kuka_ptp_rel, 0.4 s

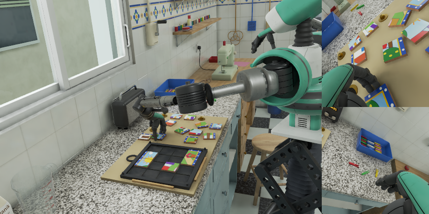R joints 93 99 -45 144 -80 91 -133, 295 -280 332, 0 -1 -100, 100 0 0, 96, tips 15 -12 123, 21 106 124, 4 106 125, -13 107 122, -28 104 102. L joints 85 55 -100 70 129 -57 -75, 538 286 27, 0 0 -100, -28 96 0, 53, tips 15 -11 125, 24 -79 126, 6 -79 125, -10 -40 66, -22 -39 59. Torso joints 317. Base. Camera -341 1153 638, 66 -67 -36, -73 -68 -8

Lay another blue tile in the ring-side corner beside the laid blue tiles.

R: PTP_REL {A1 0.10, A2 0.21, A3 0.04, A4 0.10, A5 0.16, A6 -0.05, A7 -0.06}
L: PTP_REL {A1 2.14, A2 2.45, A3 0.09, A4 3.26, A5 -1.62, A6 0.17, A7 4.39}
L: GRIP(36.6)
L: SET_thumb({thumb_x 1.0, thumb_y -3.6, thumb_z 0.5})
L: SET_index({index_x 0.0, index_y 1.7, index_z 0.0})
L: SET_middle({middle_x -0.2, middle_y 1.5, middle_z 0.0})
L: SET_ring({ring_x 0.1, ring_y -0.1, ring_z -5.3})
L: SET_little({little_x 1.2, little_y -1.0, little_z -4.8})
